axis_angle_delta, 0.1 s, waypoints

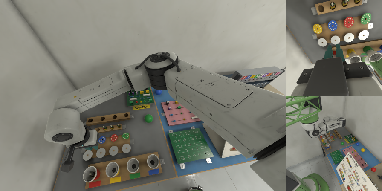R 732 274 112, 0 0 -100, -41 -91 0, 15. Base. Camera 506 152 616, 53 -35 -77, -55 -83 0

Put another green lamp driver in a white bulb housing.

position: 7.8 -4.8 -1.5; rotation: 0.07 -0.21 0.97 0.3
base: 0.0 0.0 0.0
